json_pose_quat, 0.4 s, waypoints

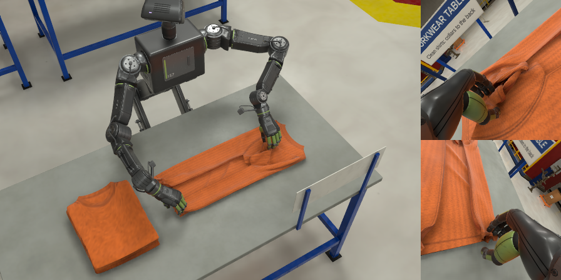R 631 -319 33, 6 0 -100, 58 82 4, 35, tips 15 21 124, 21 72 125, 4 72 125, -13 73 122, -27 75 109. L 552 207 39, 15 -1 -99, -99 8 -15, 35, tips 15 -22 124, 21 -72 125, 4 -72 125, -12 -73 122, -28 -75 109. Base. Camera 1625 -700 1721, -56 32 -77, 50 86 -1
{"right": {"position": [0.631, -0.319, 0.033], "rotation": [0.029, 0.302, 0.953, 0.012], "gripper": 0.035, "thumb": [0.015, 0.021, 0.124], "index": [0.021, 0.072, 0.125], "middle": [0.004, 0.072, 0.125], "ring": [-0.013, 0.073, 0.122], "little": [-0.027, 0.075, 0.109]}, "left": {"position": [0.552, 0.207, 0.039], "rotation": [0.050, -0.674, 0.734, -0.056], "gripper": 0.035, "thumb": [0.015, -0.022, 0.124], "index": [0.021, -0.072, 0.125], "middle": [0.004, -0.072, 0.125], "ring": [-0.012, -0.073, 0.122], "little": [-0.028, -0.075, 0.109]}, "base": [0.000, 0.000, 0.000]}

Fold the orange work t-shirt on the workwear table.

{"right": {"position": [0.613, -0.341, 0.044], "rotation": [0.012, 0.303, 0.953, 0.007], "gripper": 0.036}, "left": {"position": [0.481, 0.207, 0.035], "rotation": [-0.002, -0.704, 0.710, -0.002]}}
